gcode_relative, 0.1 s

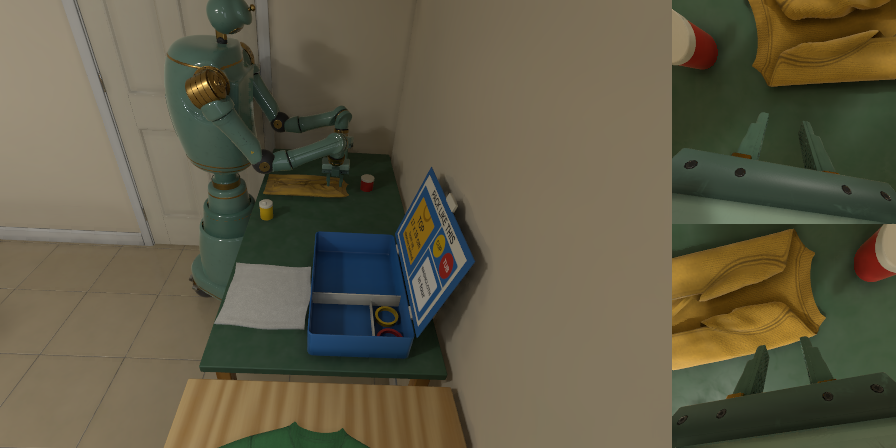R 495 -91 831, -1 22 -98, 100 0 0, 41. L 517 111 834, 2 -20 -98, -95 30 -8, 40. Base. Camera 473 -1424 1597, 2 80 -59, 100 1 5

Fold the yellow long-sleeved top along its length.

T1 G91 G1 X7.4 Y2.7 Z-4.6 A-0.1 B1.0 C-0.3 S40.9
T2 G91 G1 X4.1 Y-7.7 Z-4.4 A0.2 B1.5 C2.7 S42.8
